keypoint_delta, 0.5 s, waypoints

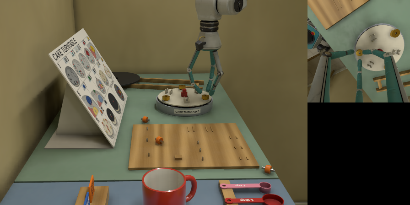R 176 389 1157, 0 100 0, -52 0 85, 32, tips 0 -23 199, 17 11 198, -18 15 199. Base. Camera 459, 0 35 94, 100 1 0

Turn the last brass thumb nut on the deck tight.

R500496500505500497495500503t500499501i503501502m496498501 B500500500
